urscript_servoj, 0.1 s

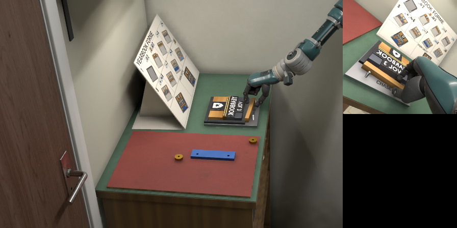R joints 74 104 -117 125 -13 -32 102, 378 -413 38, 27 -5 -96, 94 -19 28, 9, tips 15 29 125, 15 64 125, 6 43 68, -10 40 61, -22 39 55. Torso joints 735. Base. Camera 476 1349 1096, 9 -85 -52, -99 -6 -9
servoj([1.2829, 1.8184, -2.0458, 2.1902, -0.2189, -0.5526, 1.7784])
rq_move(230)
set_thumb([0.015, 0.029, 0.125])
set_index([0.015, 0.064, 0.125])
set_middle([0.006, 0.043, 0.068])
set_ring([-0.010, 0.040, 0.061])
set_little([-0.022, 0.039, 0.055])
set_torso([0.735])
set_base([0.000, 0.000, 0.0000])

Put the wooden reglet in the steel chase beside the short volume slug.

servoj([1.3801, 1.8358, -2.2225, 2.1820, -0.6093, -0.5951, 2.0583])
set_thumb([0.015, 0.029, 0.124])
set_index([0.015, 0.063, 0.125])
set_middle([0.006, 0.044, 0.072])
set_ring([-0.010, 0.040, 0.063])
set_little([-0.021, 0.040, 0.058])
set_torso([0.736])
set_base([0.000, 0.000, -0.0001])
